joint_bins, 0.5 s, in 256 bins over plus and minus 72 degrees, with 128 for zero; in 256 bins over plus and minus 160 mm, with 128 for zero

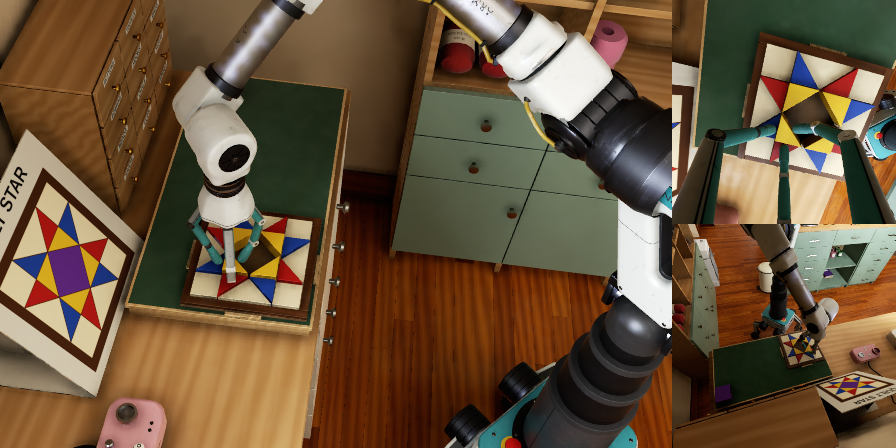R joints -26 129 -15 96 -48 44 55, 456 -501 71, 0 0 -100, -48 88 0, 29, tips 0 -21 199, 19 11 200, -18 10 199. Torso joints 309. Base. Camera 855 156 1165, -43 -44 -79, -77 63 6

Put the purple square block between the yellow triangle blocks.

134 128 125 129 128 131 127 45 128 128 128 128 128 128 129 128 128 128 128 128 128
